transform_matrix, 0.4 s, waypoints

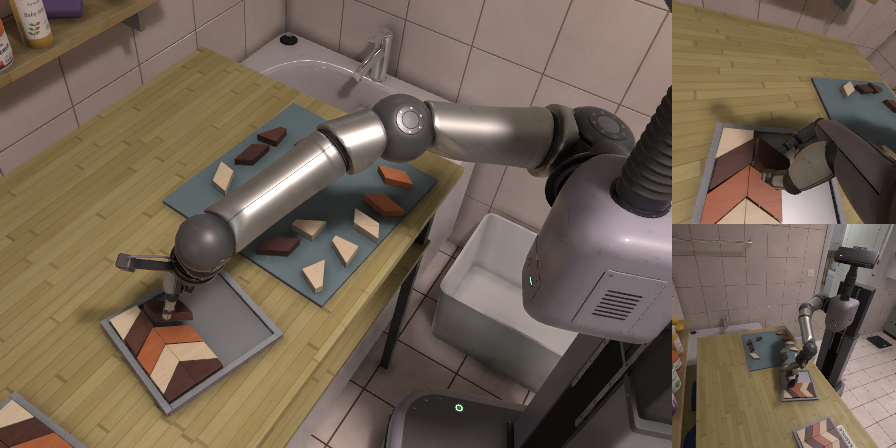R 621 95 848, 21 37 -90, 28 -91 -31, 16, tips 13 18 105, 13 55 105, 6 38 52, -9 36 47. Base. Camera 350 564 1618, 6 -66 -75, -98 -18 8
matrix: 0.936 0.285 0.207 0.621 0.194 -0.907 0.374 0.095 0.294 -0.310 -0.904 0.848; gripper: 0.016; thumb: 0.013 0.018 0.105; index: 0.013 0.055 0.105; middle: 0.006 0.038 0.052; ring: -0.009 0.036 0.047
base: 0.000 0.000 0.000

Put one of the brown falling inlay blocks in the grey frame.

matrix: 0.932 0.295 0.209 0.622 0.200 -0.903 0.380 0.092 0.301 -0.312 -0.901 0.839; gripper: 0.000; thumb: 0.014 0.031 0.102; index: 0.014 0.043 0.102; middle: 0.006 0.038 0.053
